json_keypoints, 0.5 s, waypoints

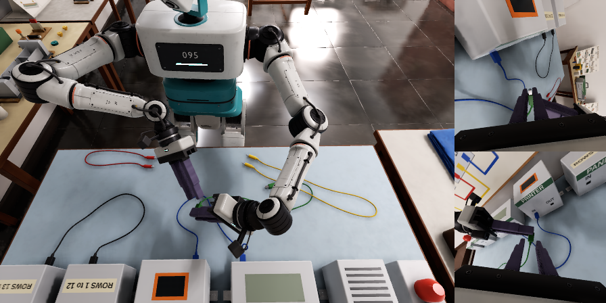R 506 39 920, 63 41 -66, -19 -74 -64, 30. L 558 52 899, -20 -74 -64, -17 -62 76, 13. Base. Camera 781 160 1544, -57 -5 -82, -7 100 -1
{"right": {"points": [431.3, -10.2, 999.2, 511.1, 57.9, 935.8, 501.6, 20.9, 903.7]}, "left": {"points": [581.5, 140.8, 976.6, 555.0, 41.9, 911.9, 560.5, 62.3, 886.7]}, "base": [0.0, 0.0, 0.000]}

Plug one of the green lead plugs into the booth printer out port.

{"right": {"points": [449.8, 4.0, 976.9, 531.3, 70.5, 913.9, 521.4, 33.6, 881.9]}, "left": {"points": [581.5, 141.1, 976.6, 556.1, 46.3, 906.8, 559.4, 58.8, 891.5]}, "base": [0.1, 0.0, 0.000]}
